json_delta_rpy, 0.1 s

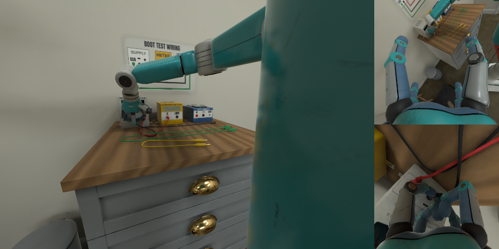R 641 -435 38, 42 -33 -85, 61 79 0, 6, tips 0 -11 111, 14 0 72, 0 8 111, 2 0 72. L 385 127 428, 26 -79 -55, -87 -45 23, 126, tips 0 73 123, 73 0 123, 0 -73 123, -73 0 123. Base. Head -58 13. Camera 127 -79 156, 52 -83 -23, -85 -53 0

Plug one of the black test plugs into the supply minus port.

{"right": {"grip": 0.00, "thumb": {"thumb_x": 0.0, "thumb_y": -5.8, "thumb_z": 5.2}, "index": {"index_x": 8.6, "index_y": 0.0, "index_z": -5.4}, "middle": {"middle_x": 0.0, "middle_y": 4.8, "middle_z": 5.3}, "ring": {"ring_x": -0.7, "ring_y": 0.0, "ring_z": 10.4}}}
